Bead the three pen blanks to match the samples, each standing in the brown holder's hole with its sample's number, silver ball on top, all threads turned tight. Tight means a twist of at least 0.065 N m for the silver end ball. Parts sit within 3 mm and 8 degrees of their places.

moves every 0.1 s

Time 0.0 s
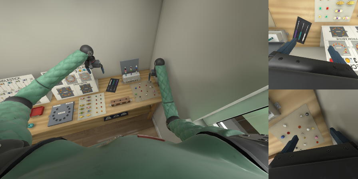C555 R559680403500600500600500504110e580670287 L418648395500600500400500496110e345610294

R501499499 L501498499
B500502500
B499506500
B498512500
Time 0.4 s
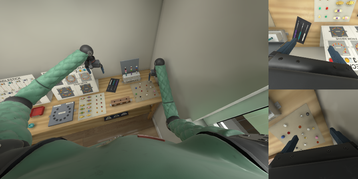C555 R558681403500600500600500504110e579670286 L418648395500600500400500496110e344610294

B498519500
B497526500
B496531500
B495537500
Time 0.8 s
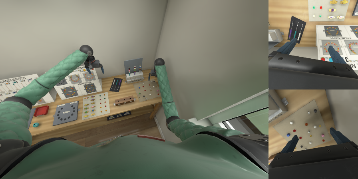C555 R558681403500600500600500504110e581670287 L418648395500600500400500496110e345610294

B495542500
B495546500
B494551500
B494554500
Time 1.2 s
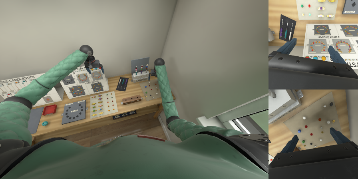C555 R558681403500600500600500504110e582670287 L418648395500600500400500496110e346610294

B493556500
B493558501
B493559501
B493559500
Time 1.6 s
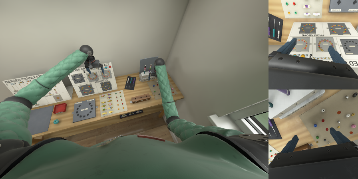C555 R559681403500600500600500504110e583670287 L418648395500600500400500496110e348610295

B493560500
B493557500
B493556501
B494552500
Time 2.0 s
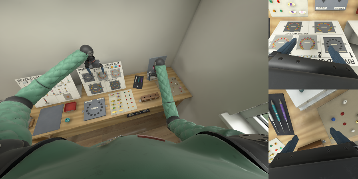C555 R559681403500600500600500504110e580670287 L419648395500600500400500496110e345610294

B494549500
B494544500
R502499499 B495540500
B496534500
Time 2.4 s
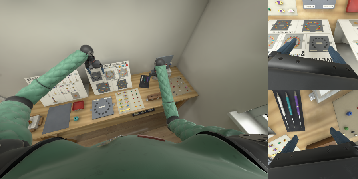C555 R560680403500600500600500504110e581670287 L419648395500600500400500496110e346610295

B497530500
B497524500
B498517500
B499510500
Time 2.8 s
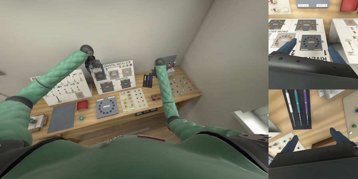C555 R560680403500600500600500504110e582670287 L419648396500600500400500496110e347610295

hold
hold
hold
hold
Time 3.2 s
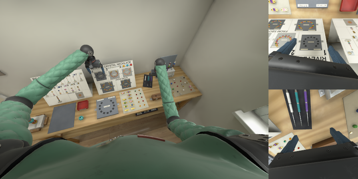C555 R559681403500600500600500504110e580670287 L419648395500600500400500496110e345611294

hold
hold
hold
R502499499 L502498499
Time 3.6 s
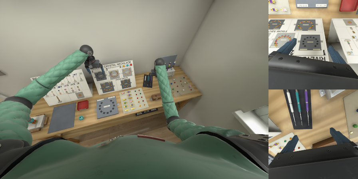C555 R559680403500600500600500504110e580670287 L418648395500600500400500496110e345610294

hold
hold
hold
hold
hold
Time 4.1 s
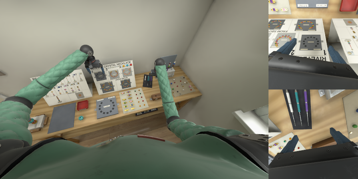C555 R559681403500600500600500504110e580670287 L418648395500600500400500496110e344610294

hold
hold
R511501496500498500460 L513500500501501500460
R522505493500495500460 L527503502502501500460
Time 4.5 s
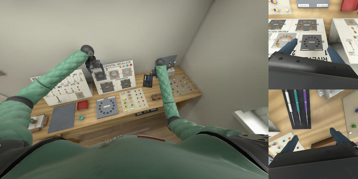C555 R562681402501600500600499506104e581670286 L422648396500600501400500497093e346611295

R535509489500492500460 L542506504503502500460
R543511486500490501460 L550507506504502500460
R549511484500489500460 L558509506504502499460
R550512483500488500473 L559509506504502499500
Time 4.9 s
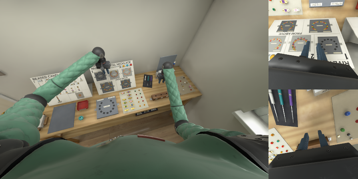C555 R578686397500600500598500520026e594671279 L441652398501600505400501499024e355618302

R548512484500488500500 L556509506504502500500
R550512483500488500500 L557510507505503500500
R548512484501489501500 L557509507505502500500e539513524
R549512483500489500500 L557509507505502499500e539511524
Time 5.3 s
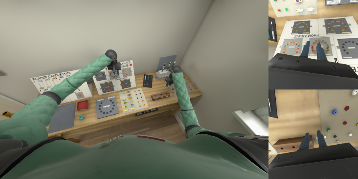C555 R598692391500600500593500536026e609669270 L464657402501599511400501502024e369624311

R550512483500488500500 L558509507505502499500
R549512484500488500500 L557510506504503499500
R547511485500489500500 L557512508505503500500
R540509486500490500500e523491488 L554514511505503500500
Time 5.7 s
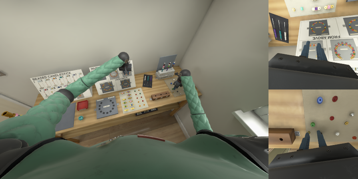C555 R617697385500600500586500551026e623665262 L487662406502598518400501506024e385629320

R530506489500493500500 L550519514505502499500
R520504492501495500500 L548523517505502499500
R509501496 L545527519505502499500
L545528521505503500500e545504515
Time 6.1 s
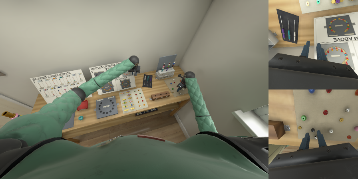C555 R624699383500600500583500556026e629663257 L505670412503597522400501509024e401633325

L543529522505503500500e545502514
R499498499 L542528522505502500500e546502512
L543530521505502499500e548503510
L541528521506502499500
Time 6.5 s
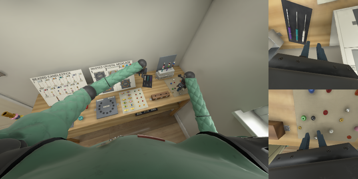C555 R624699383500600500583500556026e629663257 L522683421504596528401500512024e419634330

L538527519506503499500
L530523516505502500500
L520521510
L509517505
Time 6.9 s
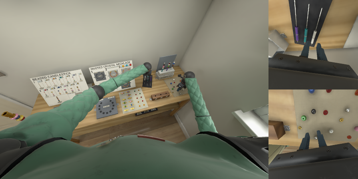C555 R623699382500600500583500556026e628663257 L536695428505594534401499515024e433635331

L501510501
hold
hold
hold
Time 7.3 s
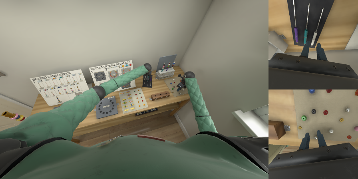C555 R624699383500600500583500556026e628663257 L536696429505594534401500515024e435635331

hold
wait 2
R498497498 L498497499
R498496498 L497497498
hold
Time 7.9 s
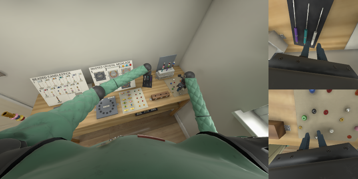C555 R623699382500600500583500556026e628663257 L536696428505594534401500515024e434635331

hold
hold
R496499509500497500500 L499507500
R493500519500494500500 L499515501
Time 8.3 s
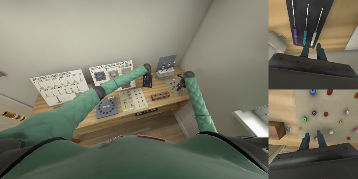C555 R622699385500600500581500558026e628663258 L536698429505594534401500515024e434636331

R489501529500491500500 L498519500
R488501533500490500500 L498517500e510500501
R489502528500490499500 L498514500
R492505518500493499500 L498510500
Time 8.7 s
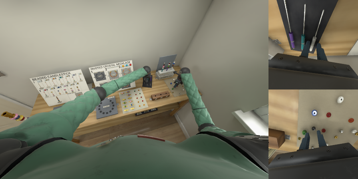C556 R618701396500600499573500568026e627660270 L536706429505594534401500515024e436637329

R496511508 L499505498
R498515502 L499500497500500500476
R499514499
R499510499
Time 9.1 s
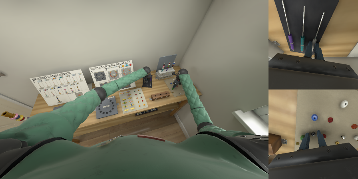C555 R618707398500600500572500569026e626660272 L535707429505594534401500515010e436637329

R499505499
R499501499
hold
R499498499500500500485
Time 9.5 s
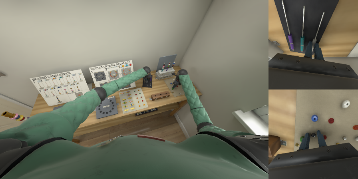C555 R618708398500600500572500569026e626661272 L536707429505594533401500515009e436637329

R499498499
hold
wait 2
R499498499501500500496
hold
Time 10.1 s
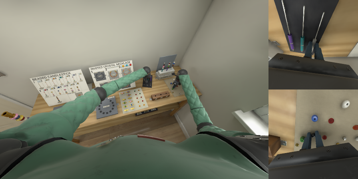C555 R618708398500600500572500569015e626661272 L536707429505594534401500515009e436637329

R499498499500500500500
hold
L499497499
L500486499
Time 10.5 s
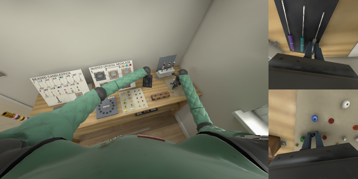C556 R618708398500600500572500569015e626661272 L535706429505594534401500515009e436637329

L501474498501502500500
L503467495503509502500
L506469490506517506500
L512472485509525509500
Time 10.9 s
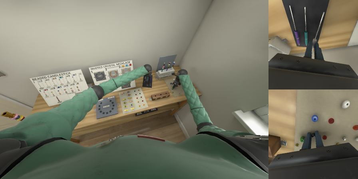C556 R618708398500600500572500569015e626661271 L538695426506592538405493530009e432635331

L515475481511530512500e491483513
L516481480512532514500e493481514
L516487481512531515500e497482513
L516492481512531516500e500484513
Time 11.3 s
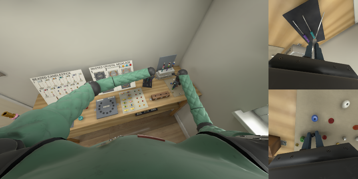C555 R618708398500600500572500569015e626661272 L545688419507586551431468565009e427628336

L516493481512530517500e502483513
L518494478513530518500e506482514
L521492476513530519500
L521493474513528520500
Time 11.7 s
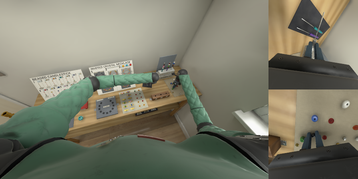C556 R618708398500600500572500569015e626661272 L553686410510578562474442577009e427620341

L522492473513528521500
L521492474513527522500
L521492475514526523500e525474517
L521493474514525524500e530472517
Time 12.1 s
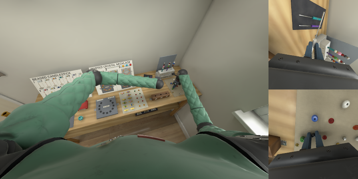C555 R618708398500600500572500569015e626661272 L562683400512568573523427564009e433611347

L521492474514524526500
L521492474514523526500
L522492474514522526500
L521492474515521527500
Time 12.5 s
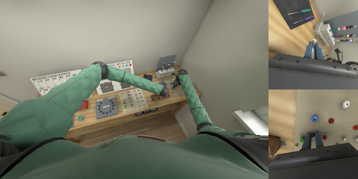C555 R618708398500600500572500569015e626661272 L570681390514557581567434535009e445600353

L521492473515520528500e548471508
L521492473515518529500
L521492474515517529500e546484499
L521492474515516530500e533506492
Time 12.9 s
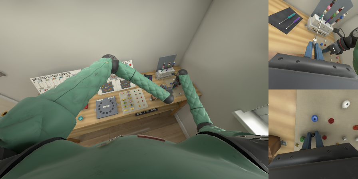C555 R617708398500600500572500569015e625661272 L579679380515545588593464502009e464589356

R499498499 L519492475515515529500e522521488
L515494479513512526500e514525488
L509497486510509520500e507525489
L506503490506505512500e501530487
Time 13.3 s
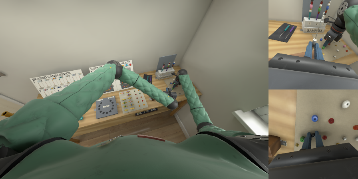C555 R617707398500600500572500569015e625661272 L585677373516535592599499484009e469597352

L504508493503502504500e497532486
L502508495e498523489
Le500510495
hold
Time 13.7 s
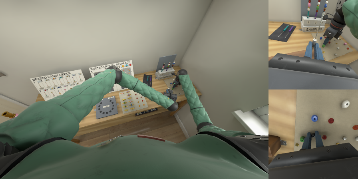C555 R617708398500600500572500569015e625661272 L586680371516534593599500483009e468606348

hold
hold
R499487499 L499503499
R498475498 L499508499
R493463493500501500500 L498511498
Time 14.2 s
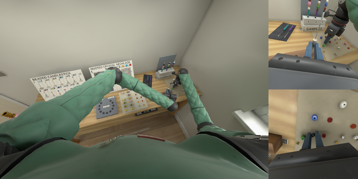C555 R617703398500600500572500569015e626660272 L586682371516534593599500483009e468607348

R486459487500502500500e497501502 L498510498
R478457481500504500500 L499510499
R473459478500506500500 L499512499
R470459476500506500500e511495498 L499514498e500518490
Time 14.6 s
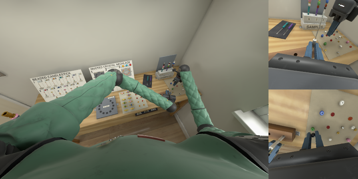C555 R609687392500600501576499566015e625662269 L586687372516534593598500483009e469610346

R470460475499506500500e531482500 L499514498e495525487
R472460475499506500500e542473504 L499511498e496521488
R472462476499506501500e540471506 L499507498
R475467478500505501500e536471508
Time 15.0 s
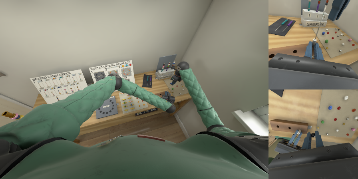C555 R598672382501600501581499559015e639653269 L586692372516534593599500483009e467617342

R478474482499504501500e531473509
R480483484e526477508
R482491485e521481506
R484497486e518483504
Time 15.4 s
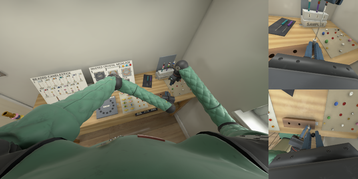C555 R590665376501600500583500556015e650644271 L587692372516533593599500483009e467617343

R487498489e516483505
R490498492e514485506
R494499495e510489505
Re505494503
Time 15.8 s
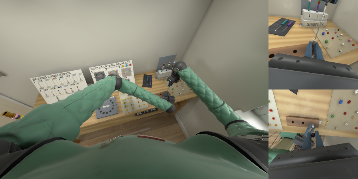C555 R586665373500600500583500556015e656637272 L586691372516533593599500483009e467617343

R499498499
hold
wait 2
R499499498
R499501496e503497501
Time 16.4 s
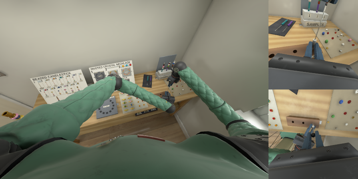C555 R586665372500600500583500556015e657637272 L586692372516533593599500483009e467617343

R500502495e506494500
R500503496e506494500
R500503497e504495501
R499504498e503496502
